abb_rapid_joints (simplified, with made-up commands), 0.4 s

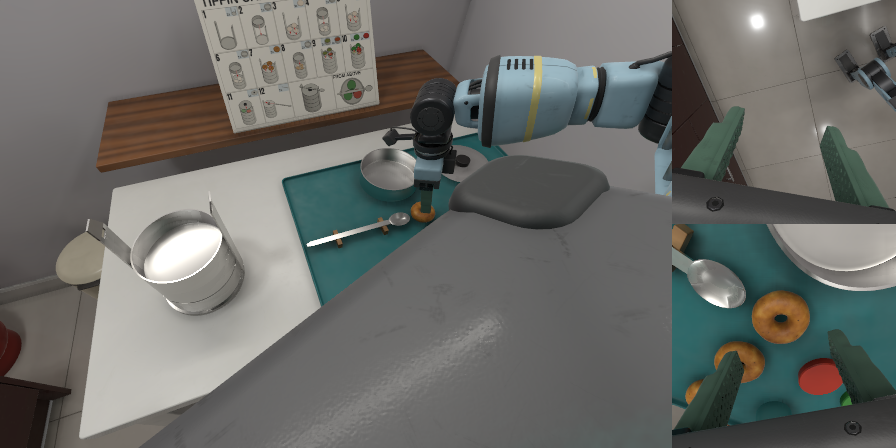R joints 101 81 -97 109 81 -84 -2, 369 -479 78, -17 -11 -98, 53 -85 0, 69. L joints 122 73 -74 126 -74 107 8, 368 339 318, 0 0 -100, -74 -67 0, 62. Torso joints 429. Base. Head -39 54. Camera 159 -46 569, 46 -37 -81, -63 -78 0
T_ROB_R: MoveAbsJ [101.1,80.7,-96.9,109.0,80.7,-83.6,-2.3], v10, fine, tool0;
T_ROB_R: g_MoveTo 69.3;
T_ROB_L: MoveAbsJ [121.7,73.0,-74.1,125.7,-74.0,107.4,7.8], v10, fine, tool0;
T_ROB_L: g_MoveTo 62.5;
Set_torso [429.1];
Set_base [0.0,0.0,0.0];
Set_head [-39.0,54.1];

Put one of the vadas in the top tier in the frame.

T_ROB_R: MoveAbsJ [101.2,77.9,-103.9,105.7,78.9,-76.8,-1.7], v150, fine, tool0;
T_ROB_L: MoveAbsJ [121.8,73.0,-74.0,125.7,-73.9,107.5,7.9], v10, fine, tool0;
Set_torso [428.2];
Set_base [0.0,-0.2,0.0];
